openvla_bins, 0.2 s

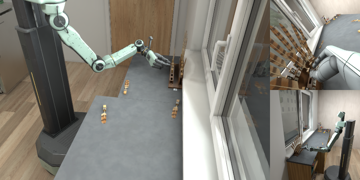R 230 -182 1648, 94 35 6, -18 63 -76, 4, tips 20 40 149, 22 72 150, 8 54 76, -13 51 68. Base. Camera 1643, 1 -82 -57

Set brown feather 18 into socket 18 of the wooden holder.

113 140 107 129 126 133 9 128 127 128 128 128 128 128 126 133 128 127 134 128 128 128
